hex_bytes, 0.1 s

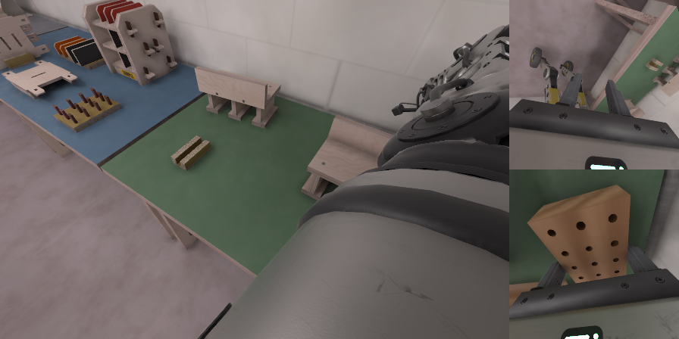R 522 498 489, 21 97 -14, 54 0 84, 90. L -490 332 8, 34 86 38, 26 -48 84, 42. Base. Head -46 50. Camera 535, 0 77 64, 100 0 0

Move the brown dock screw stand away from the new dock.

8078038108008008004758008008008008008009F0800800800800800
